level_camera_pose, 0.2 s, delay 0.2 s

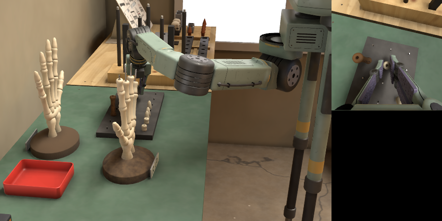R -96 627 1637, -7 88 47, 99 0 14, 16. Base. Camera 1491, 0 40 92, 100 -1 0
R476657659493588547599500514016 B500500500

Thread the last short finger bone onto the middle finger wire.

R475638650491588547598500519009
